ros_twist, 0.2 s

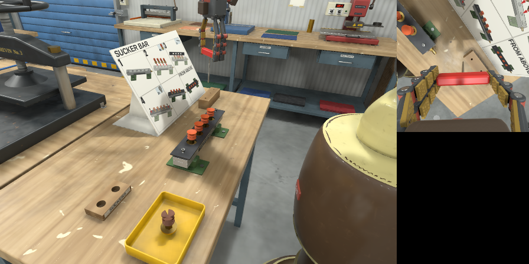R 532 -317 230, 1 -1 -100, 71 -70 1, 88. Camera 368 553 445, 19 -83 -53, -97 -24 2

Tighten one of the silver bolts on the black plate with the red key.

twist: {linear: {x: -0.081, y: 0.175, z: 0.006}, angular: {x: 0.01, y: 0.00, z: 1.81}}
gripper: {position: 0.076}
